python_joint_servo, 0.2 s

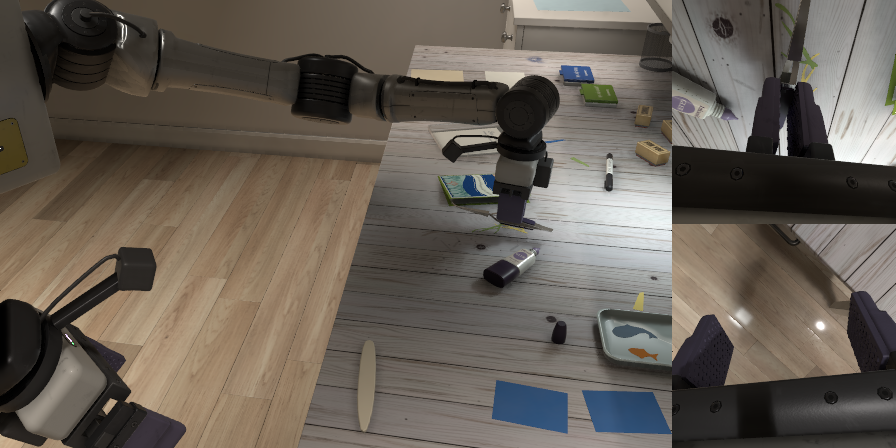R joints 64 23 -46 93 -100 89 -26, 573 -45 183, 8 59 -81, 99 -10 2, 94. L joints 51 58 -32 58 60 -99 9, 534 634 44, -1 0 -100, -36 93 1, 11. Torso joints 272. Base. Camera 969 -210 603, -59 61 -54, 73 69 -1
right.servo_j([1.115, 0.395, -0.800, 1.626, -1.740, 1.556, -0.462])
right.gripper.move(0.094)
left.servo_j([0.893, 1.004, -0.561, 1.016, 1.055, -1.730, 0.164])
left.gripper.move(0.011)
torso.move(0.272)
base.move(0.000, 0.000, 0.000)

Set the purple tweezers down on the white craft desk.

right.servo_j([1.115, 0.396, -0.800, 1.626, -1.740, 1.556, -0.462])
left.servo_j([0.898, 1.009, -0.565, 1.079, 1.036, -1.816, 0.317])
left.gripper.move(0.008)
